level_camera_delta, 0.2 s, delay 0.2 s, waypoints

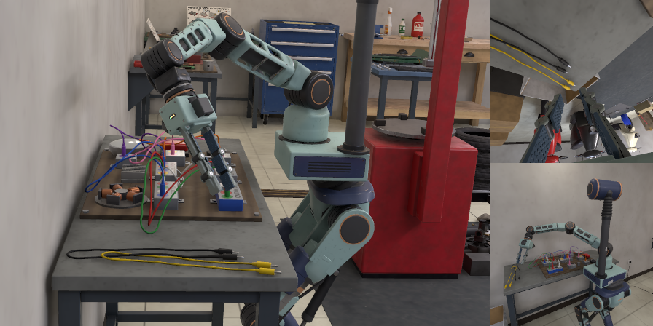R -29 402 1379, 47 80 -38, 60 3 80, 34. Base. Camera 548, 1 25 97, 100 -5 0

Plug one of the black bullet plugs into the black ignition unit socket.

R487571480491504484500 B500500500
